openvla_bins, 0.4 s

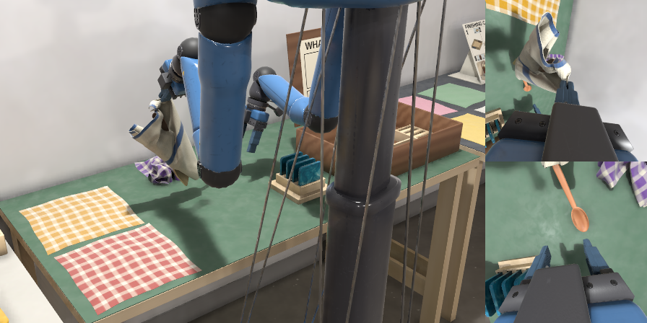R 6 -53 1911, -29 94 19, -59 -33 74, 66. L -215 -182 1650, -42 39 82, -41 -89 21, 2. Base. Camera 1678, -1 -91 -42

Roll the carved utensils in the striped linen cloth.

128 128 128 128 128 128 178 128 128 128 128 128 128 8 128 128 128
